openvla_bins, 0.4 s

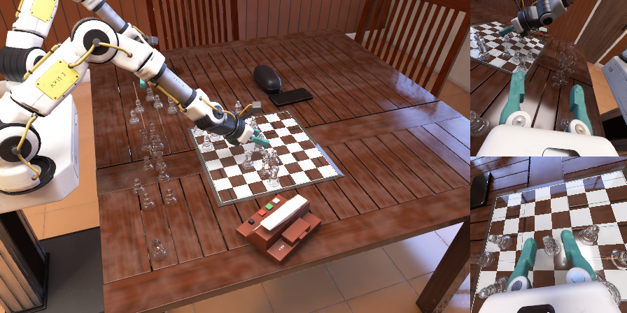R 70 -54 1076, 71 25 66, 44 58 -69, 39. L -247 -235 1170, 43 74 -51, -89 25 -39, 72. Camera 1449, 0 -77 -64

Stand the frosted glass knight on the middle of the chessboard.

119 116 112 128 128 128 137 128 128 128 128 128 128 255
